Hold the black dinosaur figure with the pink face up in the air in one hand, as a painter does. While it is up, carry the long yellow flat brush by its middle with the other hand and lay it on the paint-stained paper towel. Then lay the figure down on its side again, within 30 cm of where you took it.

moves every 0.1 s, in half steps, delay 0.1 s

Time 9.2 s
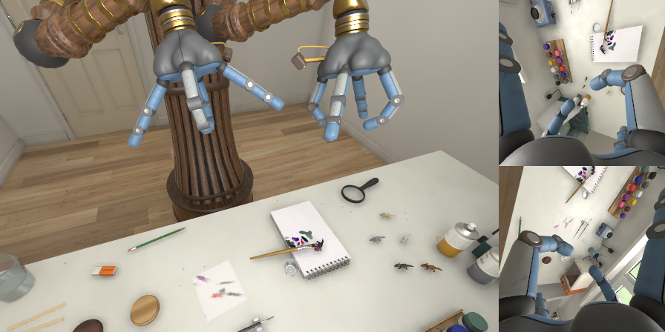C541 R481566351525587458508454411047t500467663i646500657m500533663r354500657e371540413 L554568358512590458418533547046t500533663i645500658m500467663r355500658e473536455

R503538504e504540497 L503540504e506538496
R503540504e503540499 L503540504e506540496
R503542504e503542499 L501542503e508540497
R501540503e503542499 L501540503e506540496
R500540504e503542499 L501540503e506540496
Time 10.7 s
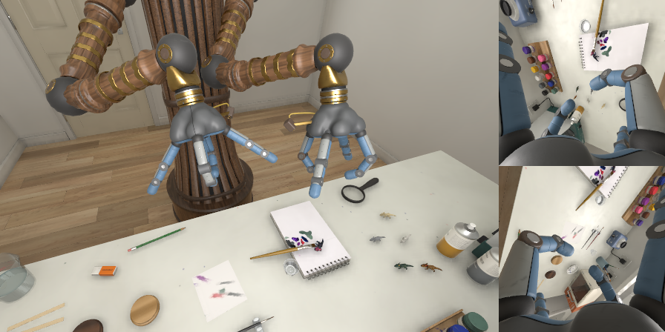C541 R481600351526587458508455411047t500467663i646500657m500533663r354500657e371575413 L555603358512590458418533547046t500533663i645500658m500467663r355500658e473570455

R501542503e503542499 L501542503e505540498
R501540503e503542499 L503540504e505540498
R501538503e503542499 L501538503e506540496
R503540504e503542499 L501540503e505540498
R503538504e503540499 L501538503e504538497
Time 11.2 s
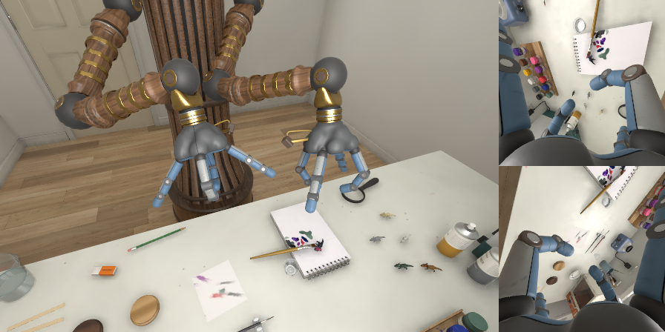C541 R481612350526587458508455411047t500467663i646500657m500533663r354500657e371586413 L555614357512590458418533547046t500533663i645500658m500467663r355500658e473582455

R501538503e503542499 L501540503500502500500e505540498
R501540503e503542499 L501540503e505540498
R501540503e503542499 L501540503e505540498
R501540503e503542499 L501540503e504540497
R501538503e503540499 L501538503e504540497
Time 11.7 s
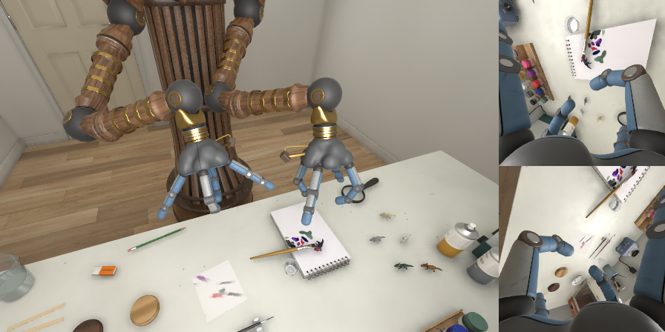C541 R481623351526587458508455411047t500467663i646500657m500533663r354500657e371598413 L555626358512590458419533548046t500533663i645500658m500467663r355500658e473593455

R501532503e502536496 L501532503e504536495
R501524503e503532495 L501526503e504532495
R501518503e504524497 L501520503e504524495
R501510503e503514499 L501512503e505512498
R501504503
